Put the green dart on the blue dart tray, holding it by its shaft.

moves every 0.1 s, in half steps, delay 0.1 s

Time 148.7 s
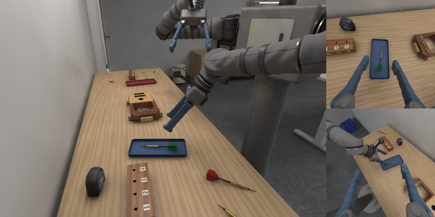C525 R524529439484575435403500524124e501518547 L504584405442581508515500599075e597510340

hold
hold
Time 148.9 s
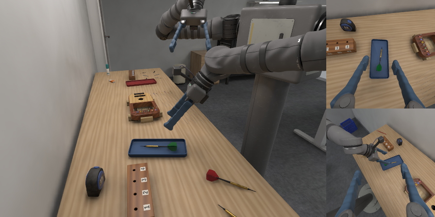C525 R524529439484575435403500524124e501518547 L504584405442581508515500599075e597509340

hold
hold
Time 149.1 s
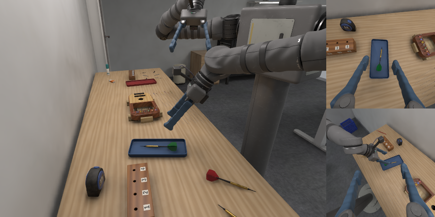C525 R524529439484575435403500524124e501518547 L504584405442581508514500599075e597509340

hold
hold
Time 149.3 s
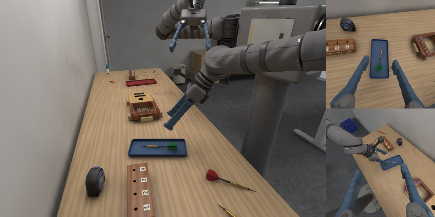C525 R524529439484575435403500524124e501518547 L504584405442581508514500599075e597509340

hold
hold
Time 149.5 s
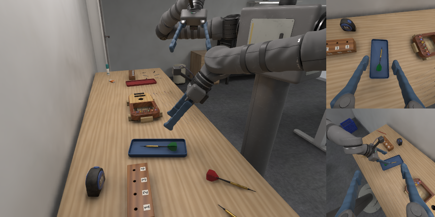C525 R524529439484575435403500524124e501518547 L504584405442581508514500599075e597509340

done
